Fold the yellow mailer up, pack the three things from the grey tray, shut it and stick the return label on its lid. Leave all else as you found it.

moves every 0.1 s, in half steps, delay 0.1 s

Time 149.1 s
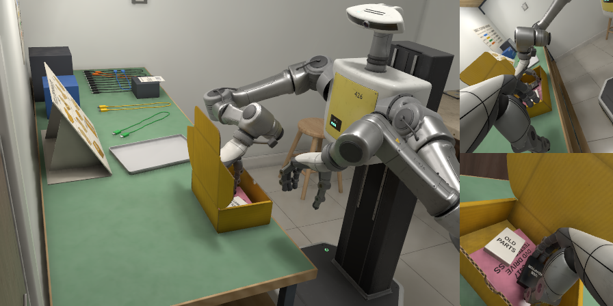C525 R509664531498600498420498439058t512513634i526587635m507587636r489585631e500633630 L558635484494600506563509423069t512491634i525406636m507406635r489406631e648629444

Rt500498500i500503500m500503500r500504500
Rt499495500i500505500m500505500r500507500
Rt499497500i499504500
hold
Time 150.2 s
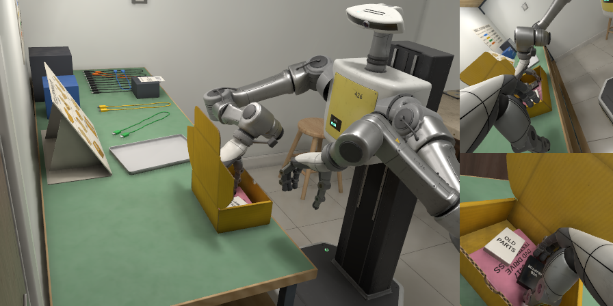C525 R509662531499600498420498440067t512510634i525592635m506593636r489593631e499632629 L558635484494600506563509423069t512491634i525406636m507406635r489406631e649629444

R501396519499486503500t500499500r500501500
R494418531498476504500
R489446540498468504500
R484466543498462504500
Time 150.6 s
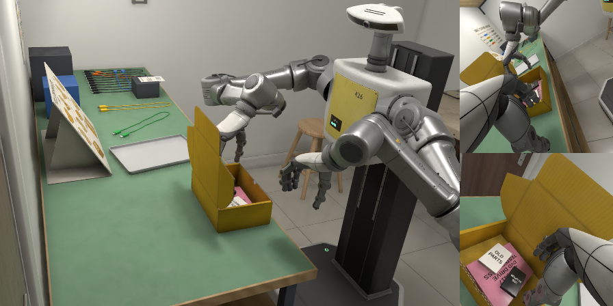C525 R509641534497600497427496432069t512509634i525593635m506593636r489594631e496619632 L558635483494600507563509423069t512491634i525406636m507406635r489406631e648629444

R484476543495460503500
R485482545495462503500
R485484545496462505500
R485482545496462505500
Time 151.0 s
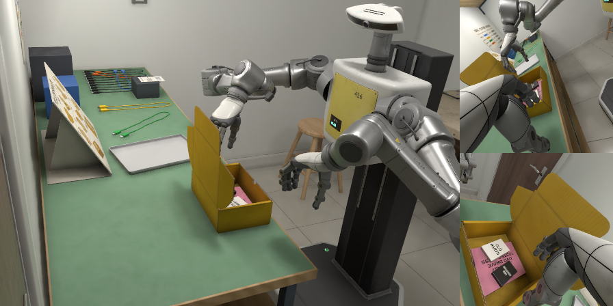C525 R505636543495600494448492415069t512508634i525593635m506593636r489594631e494617648 L558635484494600507563509423069t512491634i525406636m507406635r489406631e649630445

R484482543495462503500
R484484543497462502500
R484484543498462504500
R484484543498462504500
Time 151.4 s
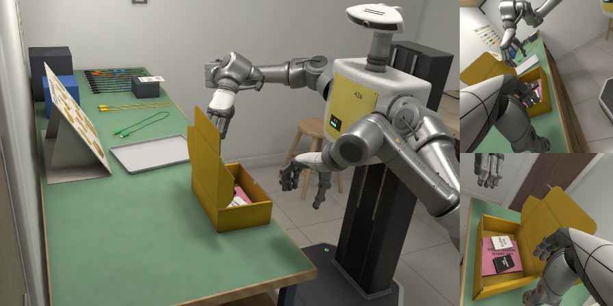C525 R502632551493599490474488404069t512508634i525593635m506593636r489594631e496615663 L558635484494600507563509423069t512491634i525406636m507406635r489406631e649630445

R482484544495462503500
R482482544495462503500
R484482543497462502500
R484484543498462504500
